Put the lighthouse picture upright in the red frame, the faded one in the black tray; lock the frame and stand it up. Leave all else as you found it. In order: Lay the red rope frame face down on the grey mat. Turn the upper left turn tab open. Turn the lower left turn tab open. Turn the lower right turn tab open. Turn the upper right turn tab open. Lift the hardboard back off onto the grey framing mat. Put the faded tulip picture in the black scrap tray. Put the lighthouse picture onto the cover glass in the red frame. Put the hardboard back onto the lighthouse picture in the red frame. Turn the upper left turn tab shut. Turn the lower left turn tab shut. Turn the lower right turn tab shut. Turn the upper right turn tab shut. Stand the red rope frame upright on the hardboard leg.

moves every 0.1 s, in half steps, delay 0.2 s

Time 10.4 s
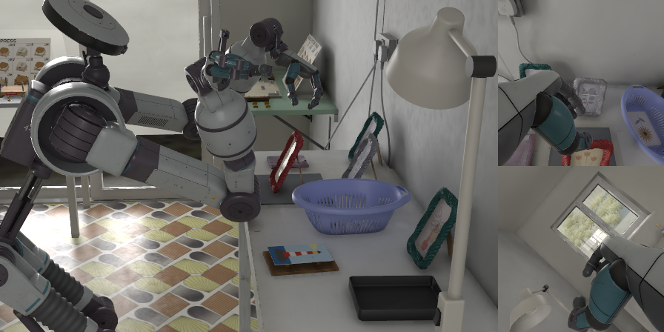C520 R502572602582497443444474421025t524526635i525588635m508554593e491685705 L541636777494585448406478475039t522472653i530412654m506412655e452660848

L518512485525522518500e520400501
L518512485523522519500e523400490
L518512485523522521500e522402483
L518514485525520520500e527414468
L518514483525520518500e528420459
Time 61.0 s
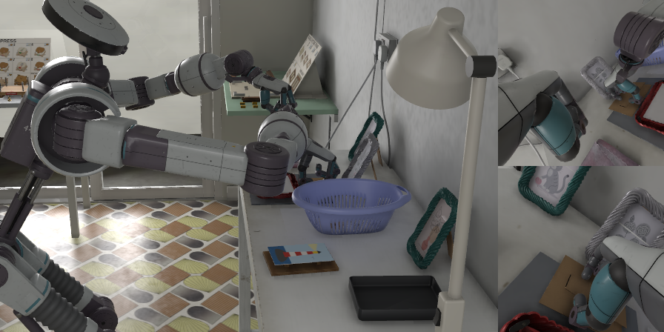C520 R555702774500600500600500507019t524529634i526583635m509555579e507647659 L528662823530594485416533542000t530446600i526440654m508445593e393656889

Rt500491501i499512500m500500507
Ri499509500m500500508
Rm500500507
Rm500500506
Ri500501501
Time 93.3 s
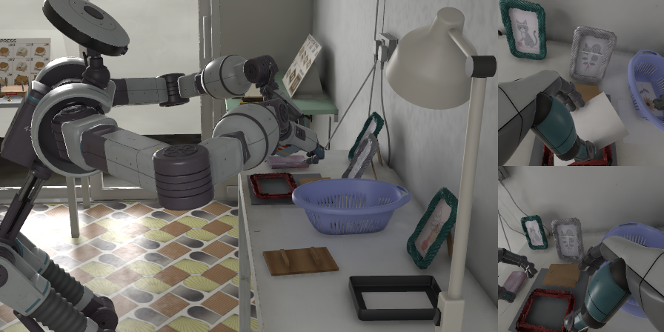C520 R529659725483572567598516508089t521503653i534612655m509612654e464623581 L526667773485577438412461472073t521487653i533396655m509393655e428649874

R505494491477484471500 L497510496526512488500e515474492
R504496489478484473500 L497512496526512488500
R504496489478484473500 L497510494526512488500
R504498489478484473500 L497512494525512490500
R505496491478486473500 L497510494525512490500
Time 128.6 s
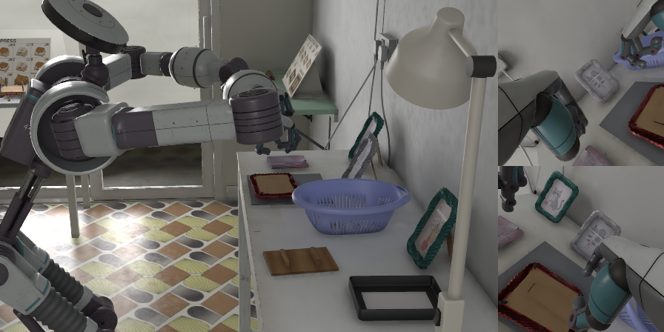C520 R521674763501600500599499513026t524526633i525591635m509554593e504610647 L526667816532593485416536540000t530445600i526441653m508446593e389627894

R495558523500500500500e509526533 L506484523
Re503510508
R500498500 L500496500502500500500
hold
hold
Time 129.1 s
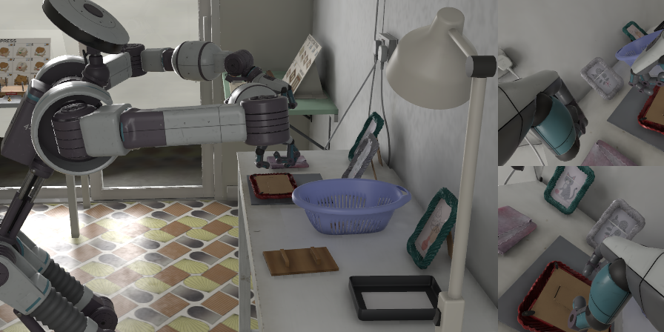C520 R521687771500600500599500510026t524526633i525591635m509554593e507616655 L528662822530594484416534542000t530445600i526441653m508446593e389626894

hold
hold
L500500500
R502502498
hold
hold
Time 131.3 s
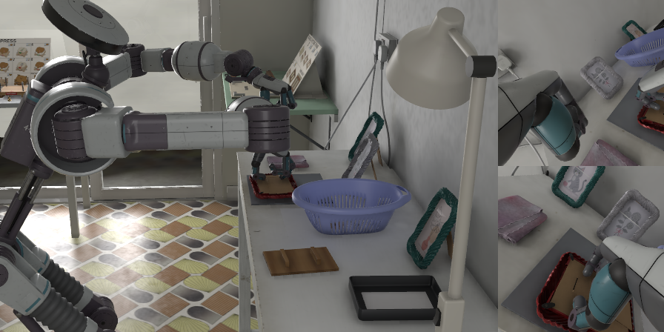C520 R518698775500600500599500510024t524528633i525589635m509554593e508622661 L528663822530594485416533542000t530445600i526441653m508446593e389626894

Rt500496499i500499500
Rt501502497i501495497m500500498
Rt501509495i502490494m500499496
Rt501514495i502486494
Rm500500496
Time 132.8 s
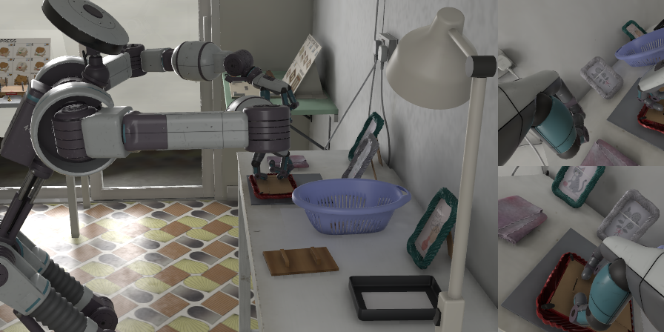C520 R518698775500600500599500510016t524532634i526582635m509554580e508622661 L528663822530594485416533542009t527456636i524413659m507440622e389626894

Lt499513498m500481500
Li501493498
hold
Lt500496501i500499499m500502500
L497498494498506498500t500491501i500504500m500506500
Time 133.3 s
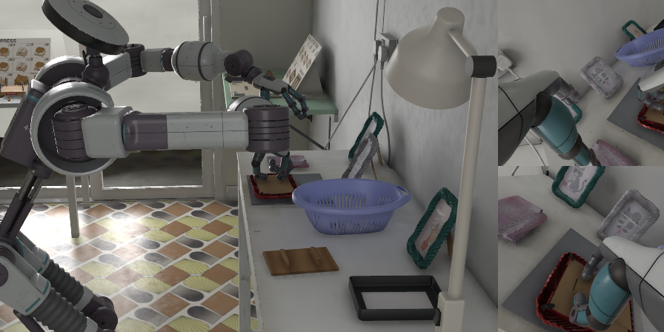C520 R518698775500600500599500510016t524532634i526582635m509556579e508622661 L528663822530594485416533542119t522513652i530373654m506371654e389626894

L494496485495514497500t500488501i500508500m500509500
L491496479493520497500t500489500i500509500m500510500
L490496477493522497500t500490500i500510500m500510500
L492496477493522495500t500490500i500510500m500511500
L492496475493522495500t500489500i500510500m500511500
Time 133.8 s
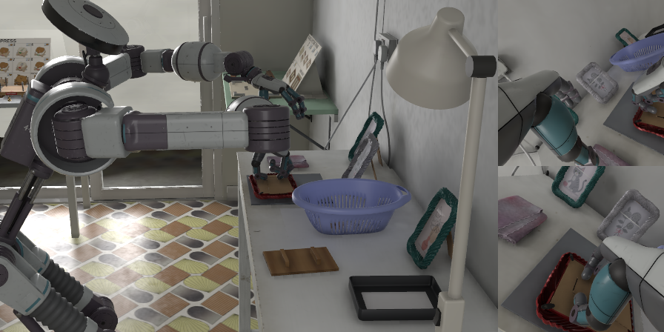C520 R518698775500600500599500510016t524532634i526582635m509556579e508622661 L526662819530593479421536550097t522499653i530382654m506382654e389628894

L490496475493520497500t500489500i500510500m500511500
L490496475493520497500t500489500i500510500m500511500
L492494477493522495500t500490500i500511500m500511500
L492498477493522497500t500491500i500511500m500511500
L490496477493522497500t500492500i500511500m500510500
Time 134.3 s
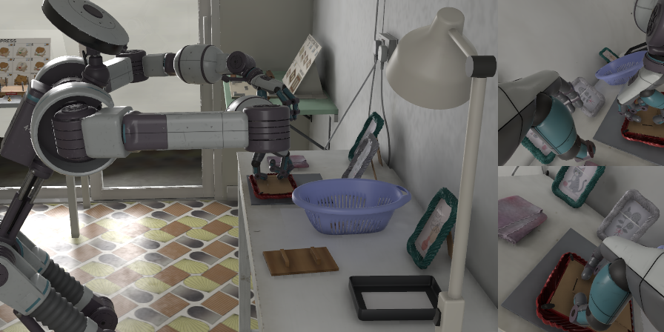C520 R518698775500600500599500510016t524532634i526582635m509556579e508622661 L524660812529591469433542561063t522483653i530398654m506399654e390633893

L490496477493522497500t500499500i500501500m500501500
R498502498 L492496477493520497500t500503500i500499500m499500500e514514496
R500498498 L492496475493520497500t499500500i500502500m500502500
R500490498502500502500 L492494475493522497500t499500500i500500501m500500501
R499480496506500501500 L492494477493522495500t500495500i500502500m500501500
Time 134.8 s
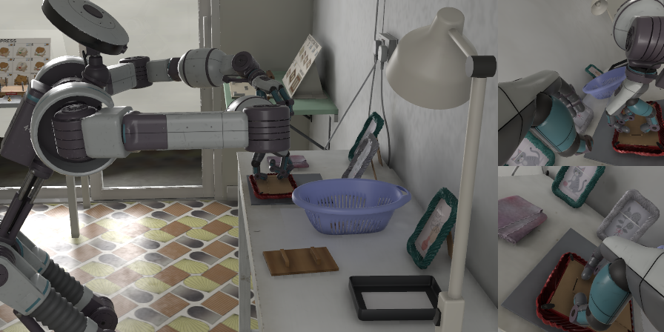C520 R518698775500600500599500510016t524532634i526582636m509556579e508622660 L522659806525588459447548570050t522477653i530407654m506408654e394638892

R499470494508500501500 L490494475493522495500t500498500m500502500
R500462490510500500500e494484471 L490496475493522497500i500502500m500502500
R502456486510500500500 L490496475493520497500t500496499i500504499m500502499
R503452481512500502500 L492496475493520497500t500499500i500501500m500501500
R502452475514500502500 L492496475493522497500m500499500
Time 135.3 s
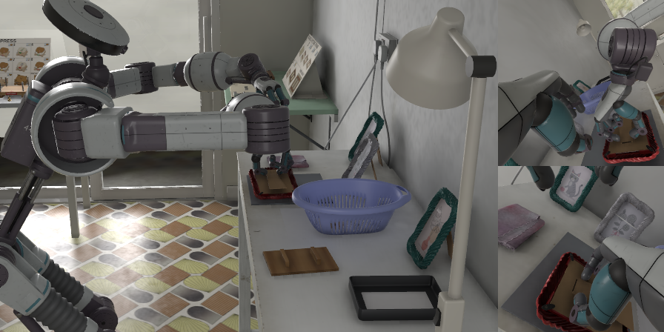C520 R518692774499600506599500510016t524532634i526582636m509556579e507619654 L519657799520584450464554576044t521474653i530410655m506410655e400643889

R504452471514500502500 L492496475493522497500m500499500e528512488
R505456467514500502500 L492496475493522497500
R505458467512500502500e481488440 L492494475493522497500
R503464465512500502500e479488439 L492496475493522497500
R505468467512500502500 L492496477495520497500e532524481
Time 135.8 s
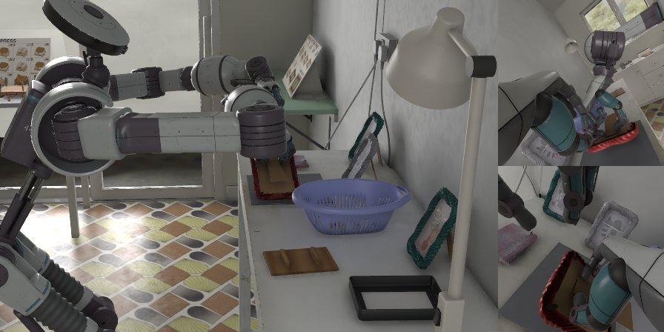C520 R518681768498598517599500510016t524532634i526582636m509556579e504618641 L517656793514581443479559578043t521473653i530410654m506410654e405646887

R502480475 L493498483496514499500
L499498492498506498500
L500500500
R500500502
hold
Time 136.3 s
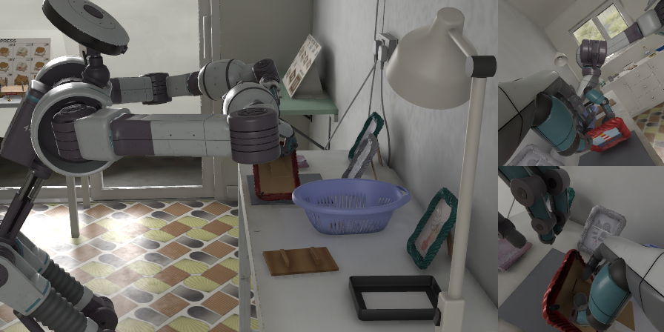C520 R519674761497597525599500511016t524532634i526582636m509556579e500617630 L515655788508578438492563577043t521473653i530410654m506410654e412651883

hold
L500500498
R502500498 L500500498
hold
hold
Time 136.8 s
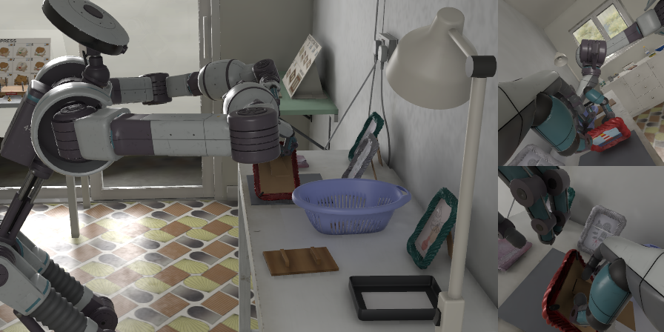C520 R519674762497597525599500510016t524532634i526582636m509556579e500616630 L515655788508578438492563577043t521473653i530410654m506410654e412651883

L503526477
L505552455500498502500
L507560450
L506546461e509520491
L503540469e507514493
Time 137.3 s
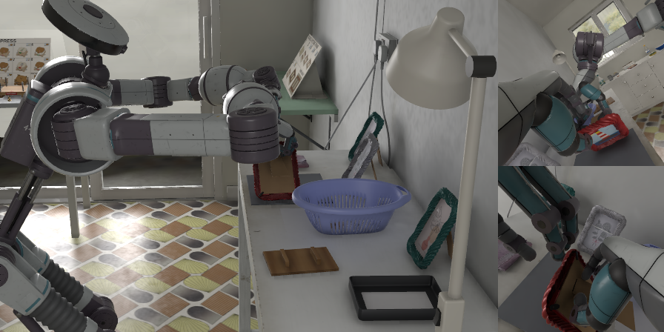C520 R519674761497597525599500510016t524532634i526582636m509556579e500617630 L516663781507578438490562578043t521473653i530410654m506410654e413655881

R498498500 L502534473e507514493
L500520484e503510495
Le502504498
L500500500
hold
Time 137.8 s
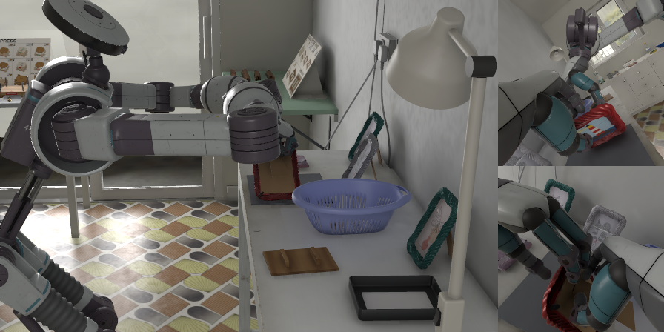C520 R519674761497597525599500510016t524532634i526582636m509556579e500616630 L516670775507578438490562577043t521473653i530410654m506410654e415658880

hold
hold
hold
L502500502
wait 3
Lt500496500i500503500m500503500
Lt500495500i500504500m500504500
Lt500495500i500504500m500504500
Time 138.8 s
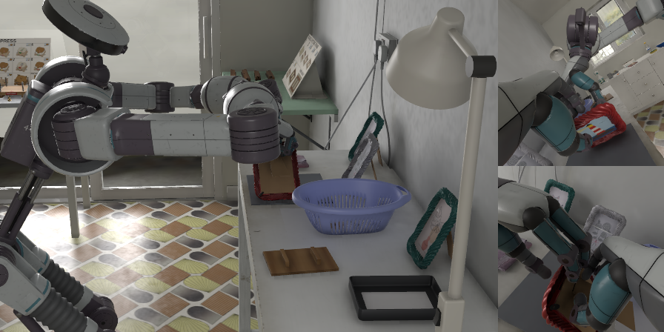C520 R519674761497597525599500510016t524532634i526582636m509556579e500617630 L516670776507578438490563577042t521473653i530410654m506410654e415658880

Lt500496500i500504500m500504500
Lt500496500i500504500m500504500
Lt500496500i500504500m500504500
Lt500496500i500504500m500504500
Lt500496500i500505500m500504500
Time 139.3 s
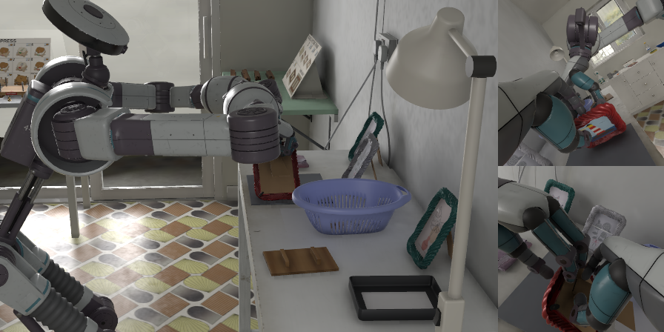C520 R519674761497597525599500510016t524532634i526582636m509556579e500617630 L516670776507578438490563577028t522466653i530417654m506417654e415658880

Lt500496500i500505500m500504500
Lt500496500i500505500m500504500
Lt500496500i500505500m500504500
Lt500496500i500502500m500504500
Lt500496500i500499500m500504500
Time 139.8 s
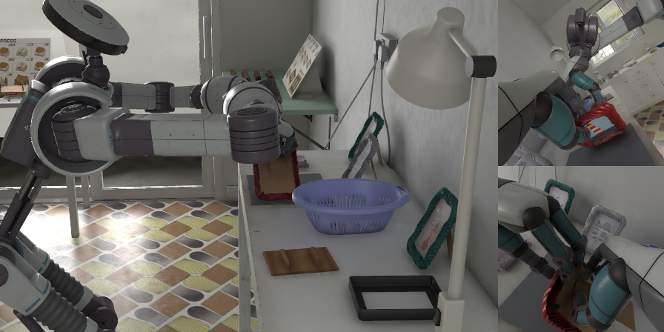C520 R519674761497597525599500510016t524532634i526582636m509556579e500617630 L516670776507578438490563577016t522460653i530424655m506423654e415658880

Lt499496500m500505500
Lt499496500m500499500
Lt500498500
Lt501494498i500505499m500503499
Lt501486495i500511497m500507498
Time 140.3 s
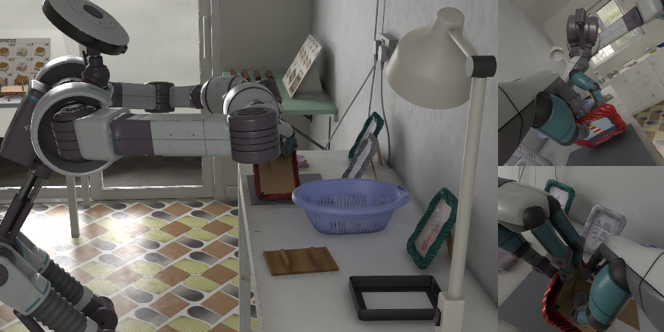C520 R519674761497597525599500510016t524532634i526582636m509556579e500617630 L516670776507578438490563577009t521455654i530424655m506426655e415658880

Lt502477490i500516494m500511496
Lt503475489i500515494m501511495
Lt503475490m501512495
hold
hold
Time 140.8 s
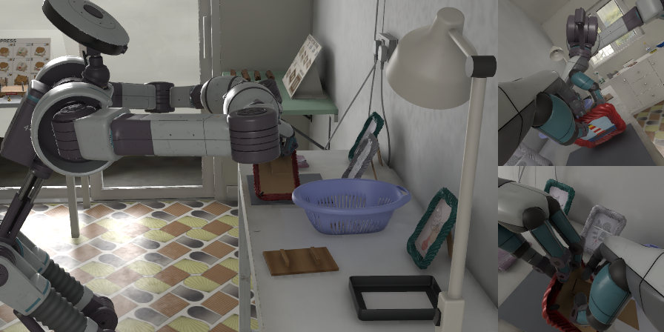C520 R519674761497597525599500511016t524532634i526582636m509556579e500617630 L516670776508578438490563577004t522452652i531429653m506426655e415658880

hold
Lt501487496i499507498m500506498
Lt500501500i500501500m500501500
Li500499500m500499500
hold
Lt500500499i500499500m500498500
Lt500501500m500498500
Lt500505500i500495500m500494500
Lt500512501i500490500m500493500
Lt500510500m500495499
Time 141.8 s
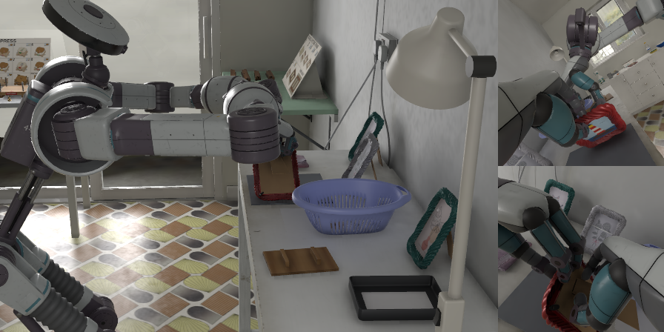C520 R519674761497597525599500510016t524532634i526582636m509556579e500616630 L516670776507578438490562577009t522455652i530426654m506424655e415658880

Li500496500
Li499501500
hold
Lt499500501m500501501
hold
hold
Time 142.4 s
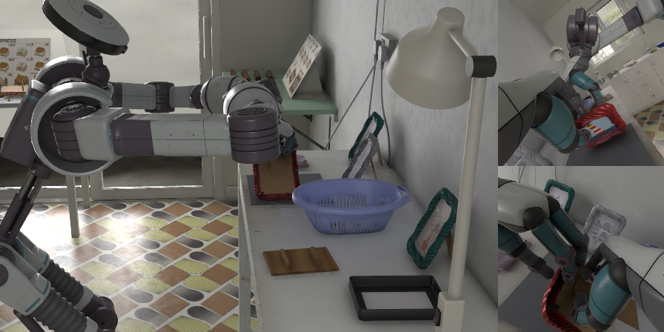C520 R519674761497597525599500510016t524532634i526582636m509556579e500616630 L516670776507578438490563577026t521466653i530419654m506418655e415658880

hold
hold
L500502498
L499504496
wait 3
Lt500496500i500502501m500505500
Lt500494500i500503501m500506500
Lt500494499i500504500m500506499
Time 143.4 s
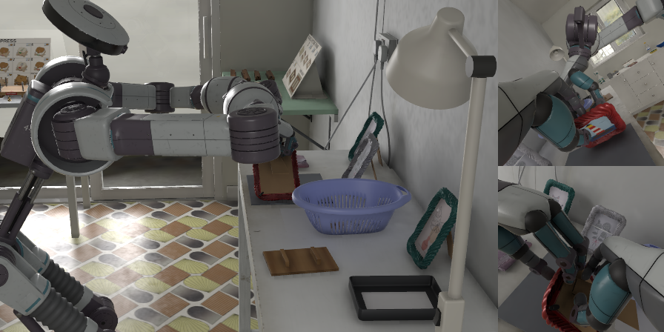C520 R519674761497597525599500510016t524532634i526582636m509556579e500617630 L516670775507578438490563577026t521465654i530419654m506419655e415658880

Lt500494500i500506500
Li500506500m500500499
Lt500496500i500506500
Lt500495499i500501499
Lt501494498i500505498m500502500
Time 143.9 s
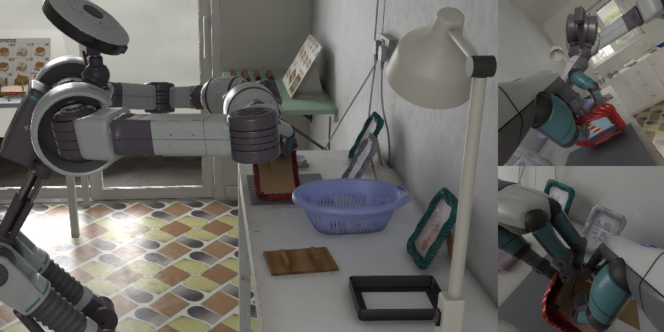C520 R519674761497597525599500510016t524532634i526582636m509556579e500617630 L516670775507578438490563577011t521457654i529426655m506425654e415658880

hold
Lt501495498
Lt500494498i500504499m500502499
Lt500493498
Lt501492498i500504499
Lt501491498i500504499
Lt501490497i500505498m500502499
Lt501489496i500506498m500503499
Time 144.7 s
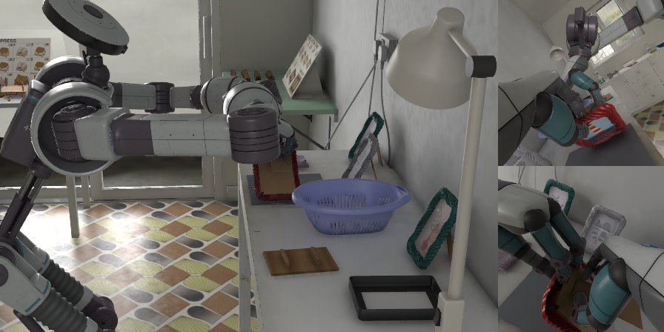C520 R519674761497597525599500510016t524532634i526582636m509556579e500617630 L516670775507578438490563577005t522454653i530430654m506426654e415658880

Lt501488496i500507498m500504499
Rt501509496i502491496
Rt501500500i500499500 Lt501486496i500508498
Rt500499500i500501500
Lt501484495i500509497m500505498
Rt500498500i500502500 Lt501482494i499510496m500506498
Rt500496499i499505499m500499506
Rt500494499i499508499m500498509 Lt502481493i499511496m501507497
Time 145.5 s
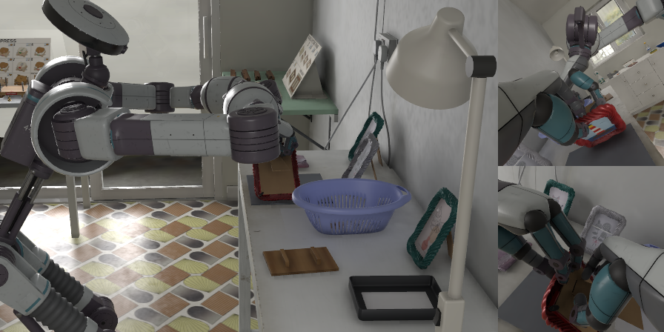C520 R519674762497597525599500510018t524531634i526583636m509556579e500616630 L516670775507578438490563577005t522454653i530431654m505427654e415658880

Rt500494499i499508499m500498509 Lt502480493i500512496
Rt500497500m500500507 Lt502479492i500512495
Ri500502500m500501505
Lt502477492i499513495m500508497
Lt502476491i499514495
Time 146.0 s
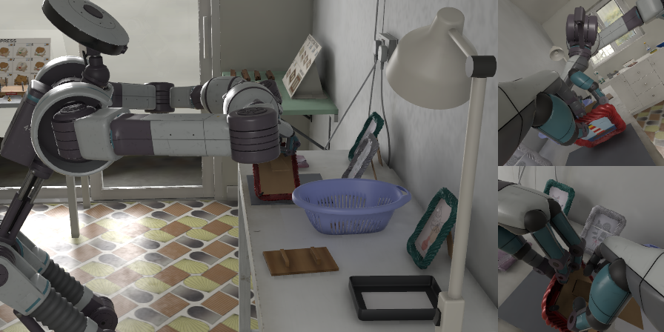C520 R519674761497597525599500510028t524524633i525592635m509554591e500616630 L516670775508578438490563577004t522454653i530431654m506427654e415658880

hold
Lt503475490i500516494m501509496
hold
Lt503473489i500517493
hold
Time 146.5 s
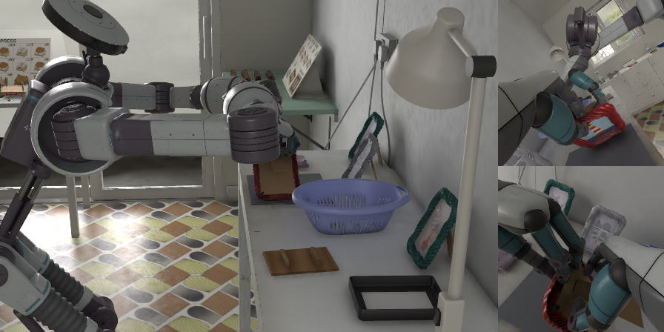C520 R519674761497597525599500510029t524524633i525592635m509555592e500616630 L516670775508578438490563577004t522453653i530431654m506427655e415658880

hold
R500502502
hold
R500500500
hold
hold
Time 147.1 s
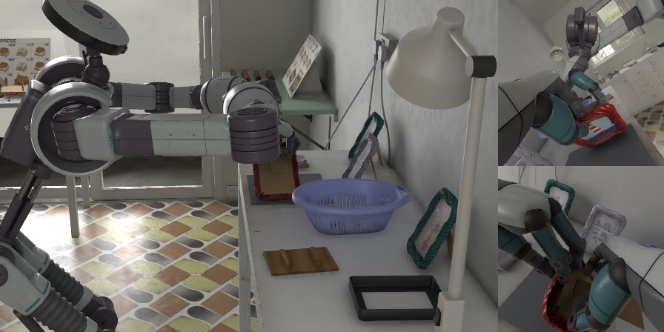C520 R519674762497597525599500510029t524524633i525592635m509555592e500617630 L516670775508578438490563577004t522453653i530431654m507427655e415658880

R500494498
R501484496
R503462491
R502442486 L500496498
R504416483500498498500e485458480 L500480498502496502500e502498500
R507406477499496496500e480452475 L501460496505492505500e501466508
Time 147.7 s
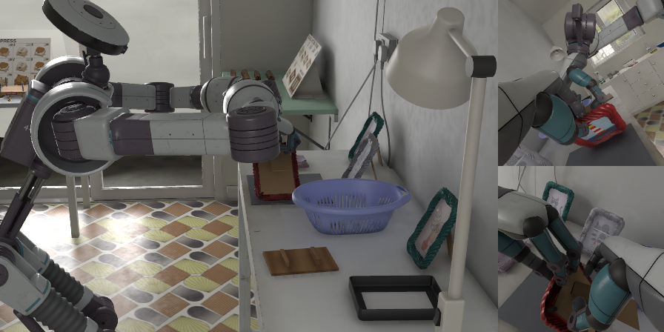C520 R519669760497597525599500510029t524524633i525592635m509555592e499614628 L516670775508578438490563577004t522453653i530431654m507427655e415658880

R515426449496490488500e467470442 L503450495510484513500e500440514
R521458414495482483500e449498407 L505450493515478518500e498428516
R526484393495478481500e436518384 L504456489517474520500e498428514
R527492387495476481500e426526384 L506456489517472520500
R526496389493476479500e418526385 L509464491517472522500
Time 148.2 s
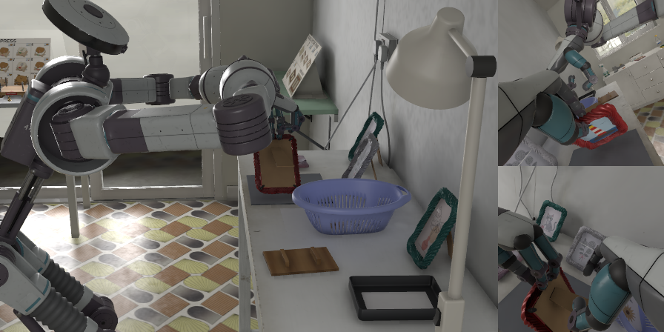C520 R523652747504597522598491520029t524524633i525592635m509555592e488609611 L517661775507584445474554580004t522453653i530431654m507427655e415645883

R526496391493478479500e413532392 L511472492517472522500t503474489m500510495
R526496393493478479500e407536397 L511476492517474520500
R528494391495478479500e400534404 L511476490517474520500
R528496389495478479500e398534414 L512480488519474521500
R527496397495478481500e402530426 L515480490519472519500
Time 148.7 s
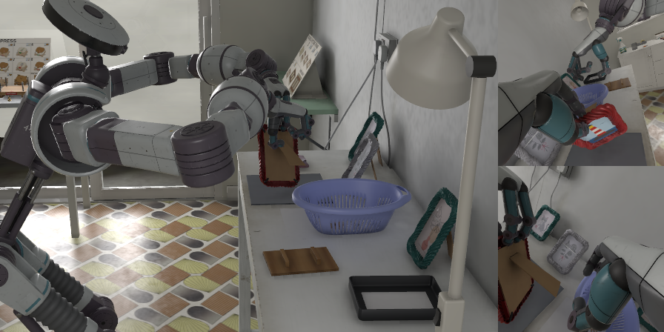C520 R530651721517597518589477539029t524524633i525592635m509555592e471615588 L519654773502591459449536578004t522453653i530431654m506427655e417629883

R516500435496486488500e437516455 L517484491519472519500
R507498477e477508483 L517486493517472520500
Re498500498 L519488495517474522500
R503502504 L519492495517474522500
L521494493519472519500
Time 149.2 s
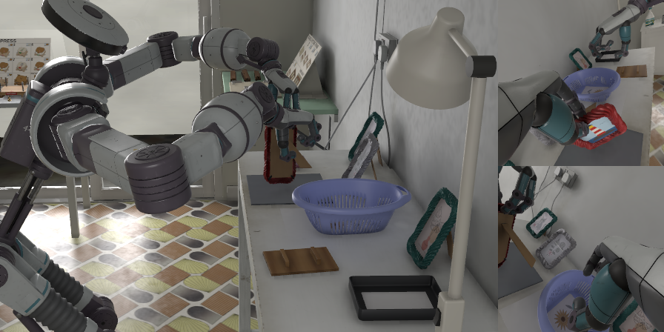C520 R535650701528594518579467552029t524524633i525592635m509555592e452621573 L523650770490596475425509565004t522453653i530431654m506427655e425609876

L521494491519472519500
L519496491519474519500
L521500493519474521500e537448452
L524502496519474519500e537450450
L524506496519474519500e539458448
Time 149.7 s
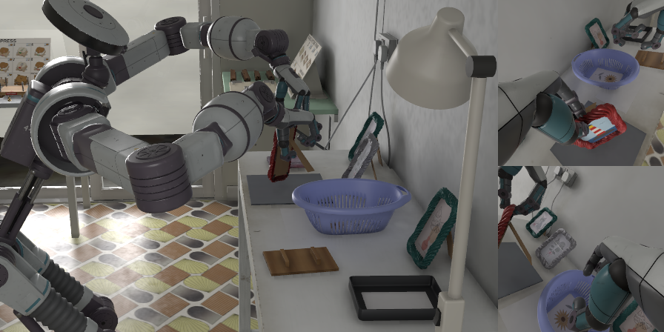C520 R535650701527595518579467552029t524524633i525592635m509555592e452621573 L528649769476596487412484545004t522453653i530431654m506427655e434596866

L524508496519474521500e538462446
L524512496519474521500
L524518496519474519500
L524530498519474521500
L524532500517474522500
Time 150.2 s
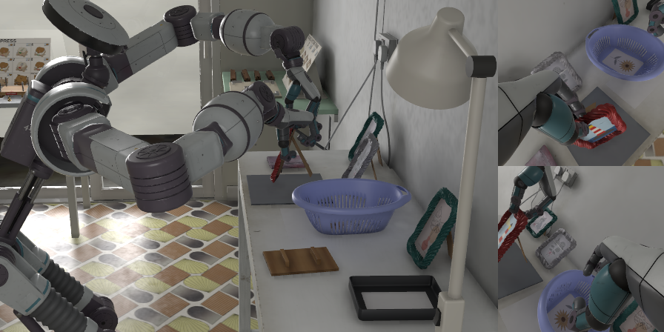C520 R535650701527595518579467552029t524524633i525592635m509555592e452621573 L533651769460592495410462519004t522453653i530431654m506427655e445587852

L522528499517476520500
L514518500512484512500
hold
hold
hold
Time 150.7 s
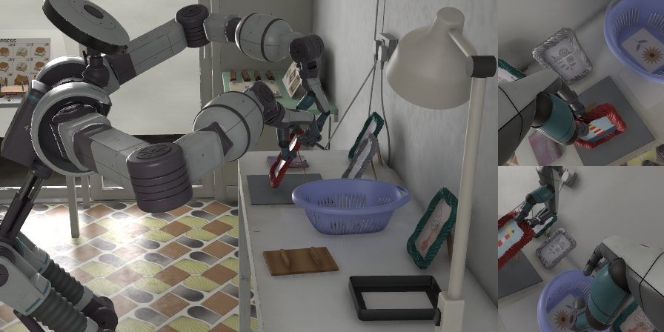C520 R535650701527595518579467552029t524524633i525592635m509555592e452621573 L538658769447585497415447496004t522453653i530431654m506427655e453586841

hold
hold
L502502498
hold
hold
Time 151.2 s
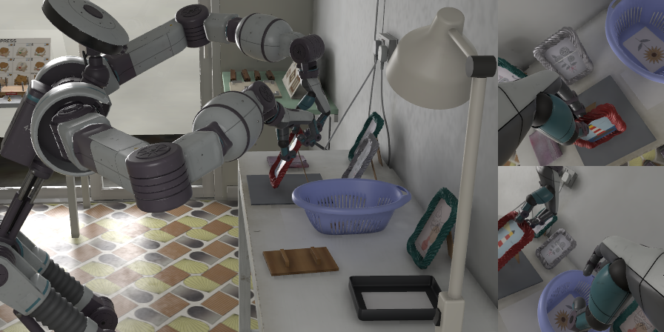C520 R535650701527595518579467552029t524524633i525592635m509555592e452621573 L538658769447585497415447496004t522453653i530431654m506427655e453586841

hold
L498510500
L498520498500500498500e499504504
L498522498e499504504
L500514498e498502502
L500506500
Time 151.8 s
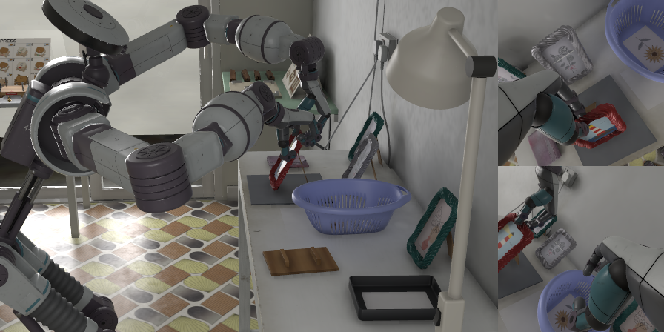C520 R535650701527595518579467552029t524524633i525592635m509555592e452621573 L537661769448585497415448496004t522453653i530431654m506427655e453587842

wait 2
L500504500t501487496i499509497m500505498
Lt500499500i500501500m500501500
Lt500501500i500499500m500499500
hold
Lt500500499i500499500m500498500
Lt500500499i500498500m500498500
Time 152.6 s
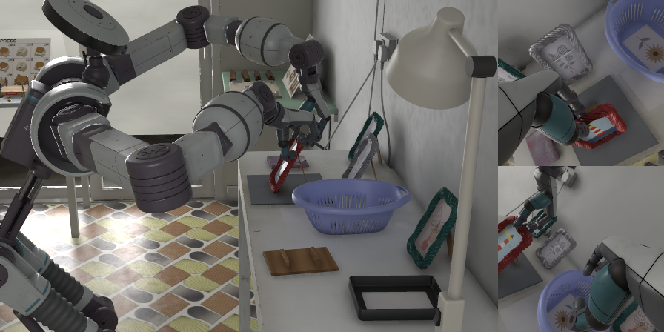C520 R535650701527595518579467552029t524524633i525592635m509555592e452621573 L538662769448585497415448496007t522456653i530430654m506426655e453587841

L498502500t500505500i500494500m500495500
Lt500510500i500488500m500492500
Lt500513500i500483500m500490500
Lt500512500i500486500m500489500
Lt500510500i500490500m500489500
Lm500493500
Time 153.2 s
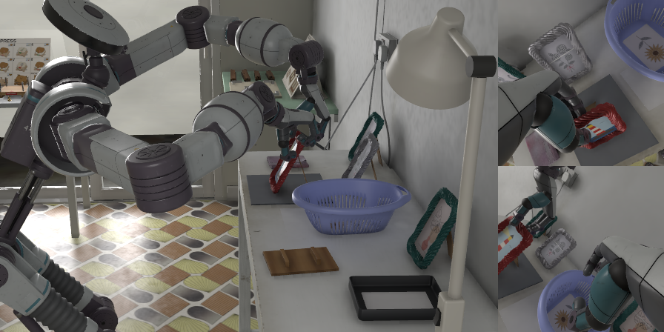C520 R535650701527595518579467552029t524524633i525592635m509555592e452621573 L537662769448585497415448496035t522469653i530413654m506414655e453588842

Lt500504500i500498500m500498500
hold
hold
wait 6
L510482500
L522462501
